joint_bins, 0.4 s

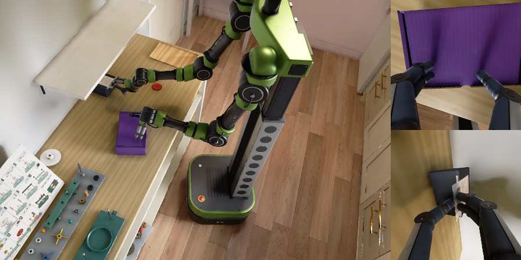R joints -1 17 66 -13 -58 28, 728 -284 937, 86 -36 -37, 34 -14 93, 0, tips 0 -8 146, 12 9 147, -12 9 147. L joints -13 8 92 36 -82 90, 557 58 951, 28 1 -96, -12 -99 -5, 80, tips 0 49 146, 12 -48 147, -12 -48 147. Torso joints 771. Base. Camera 420 1127 2434, -9 -59 -80, -100 3 9

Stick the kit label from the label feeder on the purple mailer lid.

129 129 135 132 115 124 0 128 138 123 128 119 125 128 124 125 137 132 132 146 116 133 121 128 117 127 128 136 129 128 138 128 128 128 128 128
